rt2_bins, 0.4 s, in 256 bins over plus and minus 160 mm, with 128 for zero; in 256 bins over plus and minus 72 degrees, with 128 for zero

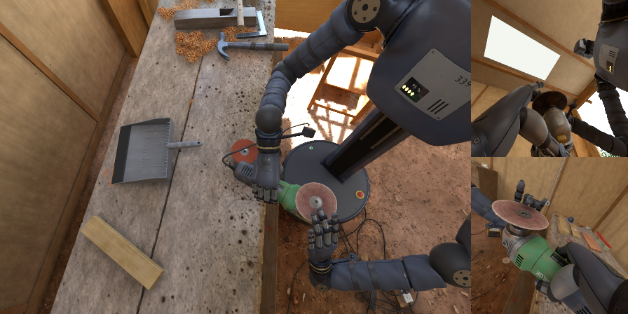R 471 -75 130, 1 34 -94, 79 57 21, 36, tips 28 22 123, 19 77 125, 3 69 125, -13 66 121, -27 84 110. L 438 36 179, -38 -91 18, -10 -16 -98, 96, tips 18 23 119, 25 -133 108, 4 -109 125, -13 -110 121, -36 -121 88. Camera 659 -17 793, -23 -31 -92, -77 63 -1

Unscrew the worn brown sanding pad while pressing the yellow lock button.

0 128 128 128 128 128 128 198 128 128 128 128 128 128 128 128 128 128 132 129 128 128 128 128 127 129 128 128 128 0 128 128 128 128 128 128 128 128 128 128 128 128 128 128 128
